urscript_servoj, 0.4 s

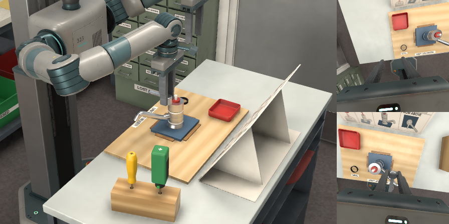R joints 112 35 -88 102 -69 100 -112, 565 -163 178, 0 1 -100, 1 -100 -1, 31. L joints 119 36 -83 108 -59 105 -102, 487 160 254, 0 0 -100, 1 -100 0, 63. Torso joints 596. Camera 1344 -1508 1150, -42 72 -55, 86 51 1
servoj([1.9514, 0.6153, -1.5399, 1.7788, -1.2119, 1.7406, -1.9513]) # right
rq_move(193) # right
servoj([2.0847, 0.6333, -1.4452, 1.8921, -1.0303, 1.8286, -1.7748]) # left
rq_move(129) # left
set_torso([0.596])

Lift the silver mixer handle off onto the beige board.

servoj([1.8507, 0.7772, -1.5721, 1.7667, -1.3399, 1.7181, -2.1446]) # right
rq_move(255) # right
servoj([2.0848, 0.6334, -1.4453, 1.8930, -1.0301, 1.8287, -1.7744]) # left
